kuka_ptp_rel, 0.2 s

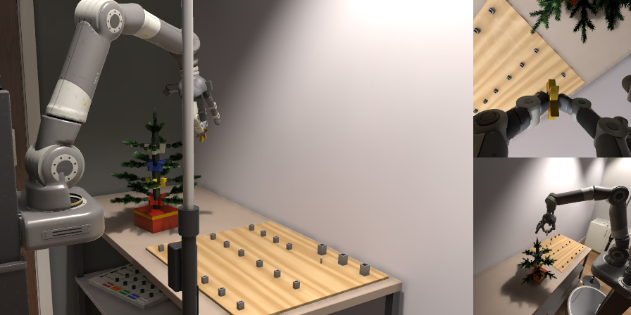R joints -11 17 21 90 -38 79 -34, 584 238 1148, 20 -4 -98, 67 74 10, 3, tips 0 -14 175, 30 94 176, 0 13 177, -30 94 176. Torso joints 739. Base. Camera -204 -1408 1436, 48 85 -21, 87 -49 1

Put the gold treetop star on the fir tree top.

PTP_REL {A1 -5.15, A2 0.37, A3 0.02, A4 -4.26, A5 -3.96, A6 7.01, A7 8.09}
GRIP(0.0)
